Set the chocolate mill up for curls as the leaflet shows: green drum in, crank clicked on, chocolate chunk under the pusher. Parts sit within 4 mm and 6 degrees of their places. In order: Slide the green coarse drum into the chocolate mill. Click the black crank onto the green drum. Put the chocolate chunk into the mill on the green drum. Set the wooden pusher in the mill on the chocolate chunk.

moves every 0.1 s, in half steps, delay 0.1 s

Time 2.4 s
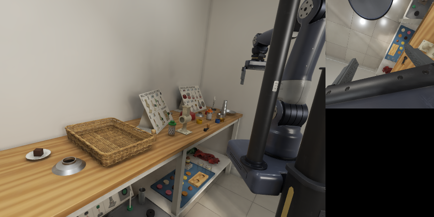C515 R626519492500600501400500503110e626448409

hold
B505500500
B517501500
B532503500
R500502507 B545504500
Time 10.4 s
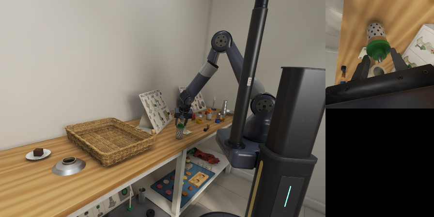C515 R533596524496587549400499493040e571469479

R501500498500500500465
hold
hold
hold
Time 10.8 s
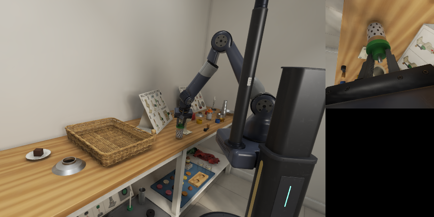C515 R533596524496587549400499493029e571469479

hold
R503482499499500502500
R507462497497500505500
R526448491486500513500
R546444483479502520500
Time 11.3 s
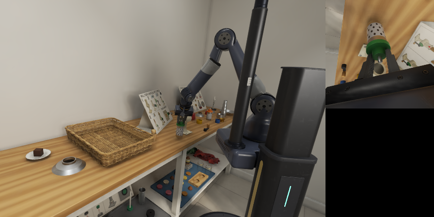C515 R534590523493588546400496493029e574466478

R561454489475502522500
R568470496476502520500
R564480505478504518500
R556486514480502515500
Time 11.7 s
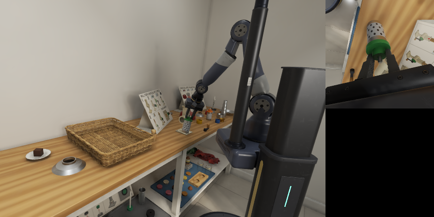C515 R548582522480593530402480497029e593456477

R550490520483502515500
R551490525481502516500
R553492532479502517500
R554492542476502520500
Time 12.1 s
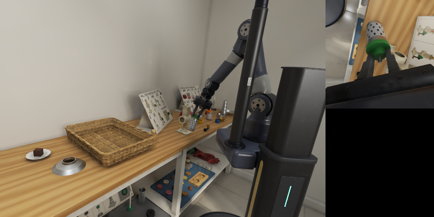C515 R559580527469594517405468503029e604454480

R554494552475502522500
R554494559474502523500
R551498567472502522500
R548500572471502521500
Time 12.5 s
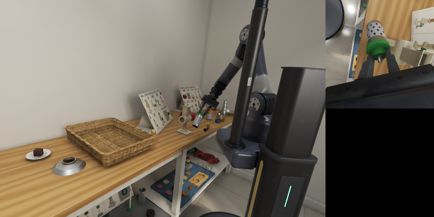C515 R571579539454589499412455512029e611456491

R542504573471502521500
R538506575471502521500
R530508579469502520500
R523512579469502520500
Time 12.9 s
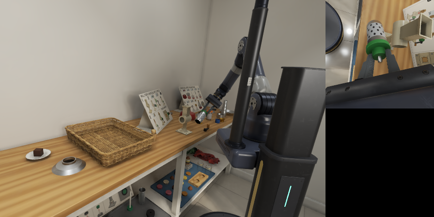C515 R580580556441578481420446524029e619467511

R515518581471500521500
R505524581471500521500
R491530579469502520500
R479534573469502520500
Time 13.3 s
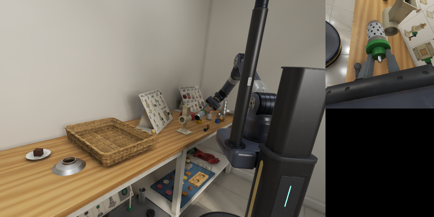C515 R582585574430562464428442538029e624487530

R464538563469500520500
R454540549472500520500
R455530520481500514500
R465518495490500508500
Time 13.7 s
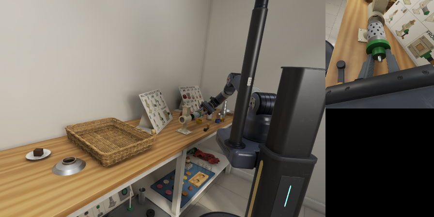C515 R575593586424543452436443551029e622518544

R480504491
hold
hold
R501498498
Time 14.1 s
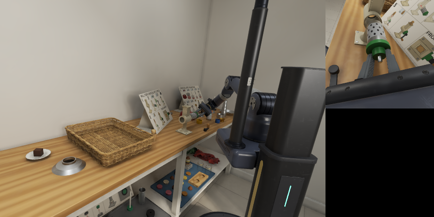C515 R571595585423540451437443552029e620523545

hold
hold
R501498496
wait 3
R496498488
R490500479
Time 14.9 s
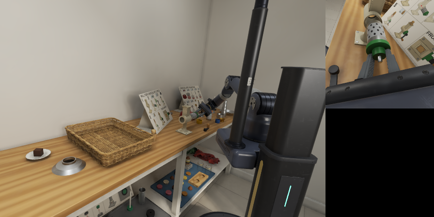C515 R571595584423540451437443552029e620522545

R485500475
R484498477
R479498474
R477498470
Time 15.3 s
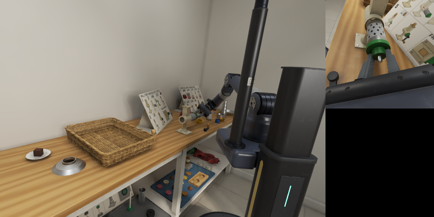C515 R568595580423540451437443552029e618518544

R471498461
R464498453
R464498453
R468498458
